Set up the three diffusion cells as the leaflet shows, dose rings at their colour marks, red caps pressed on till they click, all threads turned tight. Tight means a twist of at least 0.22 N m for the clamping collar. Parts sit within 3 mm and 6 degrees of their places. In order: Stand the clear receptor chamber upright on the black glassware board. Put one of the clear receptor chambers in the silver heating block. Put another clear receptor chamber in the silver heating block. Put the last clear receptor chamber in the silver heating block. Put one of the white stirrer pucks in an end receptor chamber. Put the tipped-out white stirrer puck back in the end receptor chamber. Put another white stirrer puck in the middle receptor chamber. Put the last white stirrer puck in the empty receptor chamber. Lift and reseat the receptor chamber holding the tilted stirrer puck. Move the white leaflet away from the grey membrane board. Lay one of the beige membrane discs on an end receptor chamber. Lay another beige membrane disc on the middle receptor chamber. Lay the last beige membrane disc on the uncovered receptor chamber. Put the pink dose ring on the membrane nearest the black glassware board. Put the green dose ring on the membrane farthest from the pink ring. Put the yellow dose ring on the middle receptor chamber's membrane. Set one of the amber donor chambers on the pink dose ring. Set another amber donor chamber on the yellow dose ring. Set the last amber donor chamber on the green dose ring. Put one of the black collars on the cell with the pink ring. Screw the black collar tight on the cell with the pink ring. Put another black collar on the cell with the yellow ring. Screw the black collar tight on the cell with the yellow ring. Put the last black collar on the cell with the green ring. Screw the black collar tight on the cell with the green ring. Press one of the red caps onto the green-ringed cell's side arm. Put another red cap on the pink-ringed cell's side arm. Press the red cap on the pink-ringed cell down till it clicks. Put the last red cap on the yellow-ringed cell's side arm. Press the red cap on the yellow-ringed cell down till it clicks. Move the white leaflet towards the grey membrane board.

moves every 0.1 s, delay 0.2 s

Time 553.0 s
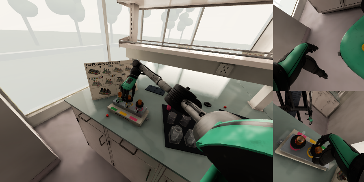C533 R497591373500600501442501419054t515512624i524581625m506581625r490540566l478539559e551553326 L424728205493598481546486412096t515512623i521394624m504394625r487393622l472396602e461602165 E468528

R500500500500501500500m500495500
R500500499499511500500t500505500i500495500m501495500
R500501500499531500500t500502500i500499500m500499500e535512494
R501501500500549500500t501513498i499495499m500495498r500501498l501500499
